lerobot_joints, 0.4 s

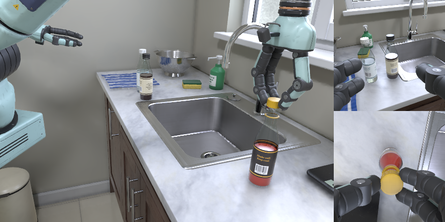R joints 74 24 0 61 -32 90 -139, 211 -866 1131, 0 0 -100, 78 63 0, 21, tips 0 -22 176, 15 22 178, -15 20 177. L joints 16 43 32 116 -77 -35 118, 608 -104 1149, 30 -93 -23, -95 -31 0, 73, tips 0 49 177, 15 -47 178, -15 -48 178. Torso joints 589. Camera -421 -767 1335, 90 22 -39, 25 -97 3
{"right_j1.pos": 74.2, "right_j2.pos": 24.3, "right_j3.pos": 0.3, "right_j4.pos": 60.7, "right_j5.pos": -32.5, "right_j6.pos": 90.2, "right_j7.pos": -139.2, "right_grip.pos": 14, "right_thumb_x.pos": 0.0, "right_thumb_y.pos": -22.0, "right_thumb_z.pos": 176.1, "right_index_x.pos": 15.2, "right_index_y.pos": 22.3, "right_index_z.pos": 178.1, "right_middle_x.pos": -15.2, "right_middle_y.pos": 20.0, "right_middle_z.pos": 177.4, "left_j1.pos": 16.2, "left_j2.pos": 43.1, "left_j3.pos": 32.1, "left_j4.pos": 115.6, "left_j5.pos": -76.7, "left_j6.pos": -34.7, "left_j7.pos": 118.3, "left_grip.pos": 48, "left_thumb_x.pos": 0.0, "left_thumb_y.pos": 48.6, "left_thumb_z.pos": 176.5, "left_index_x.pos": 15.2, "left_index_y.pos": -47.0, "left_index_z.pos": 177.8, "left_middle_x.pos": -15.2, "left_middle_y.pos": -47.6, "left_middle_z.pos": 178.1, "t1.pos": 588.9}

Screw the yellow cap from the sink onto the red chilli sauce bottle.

{"right_j1.pos": 74.4, "right_j2.pos": 24.7, "right_j3.pos": 0.4, "right_j4.pos": 62.6, "right_j5.pos": -31.4, "right_j6.pos": 87.3, "right_j7.pos": -138.0, "right_grip.pos": 4, "right_thumb_x.pos": 0.0, "right_thumb_y.pos": -4.0, "right_thumb_z.pos": 169.1, "right_index_x.pos": 15.2, "right_index_y.pos": 6.7, "right_index_z.pos": 173.0, "right_middle_x.pos": -15.2, "right_middle_y.pos": 7.6, "right_middle_z.pos": 172.7, "left_j1.pos": 16.2, "left_j2.pos": 43.1, "left_j3.pos": 32.1, "left_j4.pos": 115.7, "left_j5.pos": -76.7, "left_j6.pos": -34.7, "left_j7.pos": 118.2, "left_grip.pos": 49, "left_thumb_x.pos": 0.0, "left_thumb_y.pos": 49.5, "left_thumb_z.pos": 176.9, "left_index_x.pos": 15.2, "left_index_y.pos": -47.3, "left_index_z.pos": 177.8, "left_middle_x.pos": -15.2, "left_middle_y.pos": -47.9, "left_middle_z.pos": 178.1, "t1.pos": 589.0}
